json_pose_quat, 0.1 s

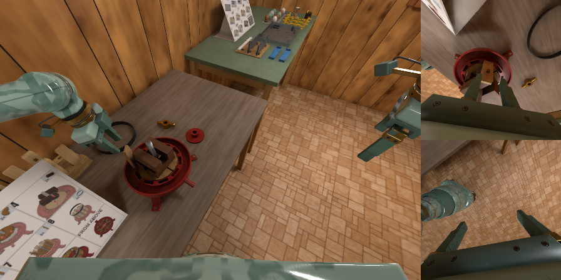R 365 -372 323, 1 1 -100, 70 -71 0, 110. L 430 299 205, 6 -21 -98, 98 22 1, 39. Base. Camera 125 0 630, 61 1 -80, 1 -100 0
{"right": {"position": [0.365, -0.372, 0.323], "rotation": [0.002, -0.925, -0.381, -0.006], "gripper": 0.110}, "left": {"position": [0.430, 0.299, 0.205], "rotation": [0.090, 0.622, 0.775, -0.064], "gripper": 0.039}, "base": [0.000, 0.000, 0.000]}

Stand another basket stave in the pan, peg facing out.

{"right": {"position": [0.365, -0.371, 0.323]}, "left": {"position": [0.437, 0.351, 0.202], "rotation": [0.076, 0.539, 0.838, -0.043], "gripper": 0.034}}
